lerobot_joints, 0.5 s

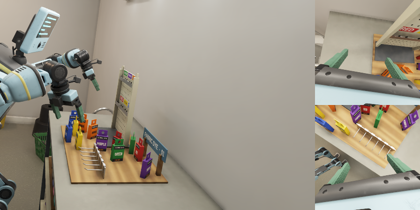R joints 100 90 -40 119 -72 91 -22, 413 -408 1067, 35 26 -90, 79 -60 13, 110. L joints 143 56 -87 116 -99 87 60, 543 264 1092, 56 0 -83, 1 -100 0, 110. Torso joints 366. Base. Camera 438 -1658 1420, 25 95 -19, 96 -22 17
{"right_j1.pos": 100.5, "right_j2.pos": 90.1, "right_j3.pos": -40.1, "right_j4.pos": 119.1, "right_j5.pos": -72.4, "right_j6.pos": 90.7, "right_j7.pos": -21.6, "right_grip.pos": 100, "left_j1.pos": 142.6, "left_j2.pos": 56.4, "left_j3.pos": -86.7, "left_j4.pos": 115.7, "left_j5.pos": -98.7, "left_j6.pos": 87.1, "left_j7.pos": 59.7, "left_grip.pos": 100, "t1.pos": 365.8, "forward.pos": 0.0, "left.pos": 0.0, "turn_left.pos": 0.0}

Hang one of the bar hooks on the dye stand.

{"right_j1.pos": 117.4, "right_j2.pos": 78.1, "right_j3.pos": -59.7, "right_j4.pos": 121.5, "right_j5.pos": -83.6, "right_j6.pos": 87.6, "right_j7.pos": 10.9, "right_grip.pos": 100, "left_j1.pos": 141.9, "left_j2.pos": 56.4, "left_j3.pos": -86.4, "left_j4.pos": 115.8, "left_j5.pos": -99.1, "left_j6.pos": 87.1, "left_j7.pos": 59.7, "left_grip.pos": 100, "t1.pos": 367.9, "forward.pos": 0.0, "left.pos": 0.0, "turn_left.pos": 0.0}
